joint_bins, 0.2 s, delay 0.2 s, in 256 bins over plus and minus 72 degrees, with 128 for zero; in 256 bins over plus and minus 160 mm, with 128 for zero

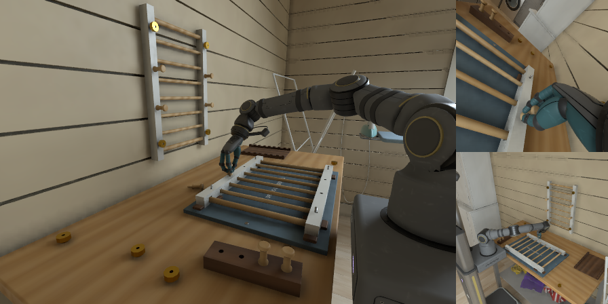R joints 60 73 64 61 -24 71 -87, 537 -166 68, 0 0 -100, 34 94 0, 2, tips 12 32 104, 19 43 104, 5 49 105. Torso joints 576. Base. Camera 216 474 309, 45 -86 -24, -89 -46 0

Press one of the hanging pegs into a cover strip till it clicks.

128 129 128 128 128 127 127 0 129 128 128 128 128 128 128 128 128 128 128 128 128
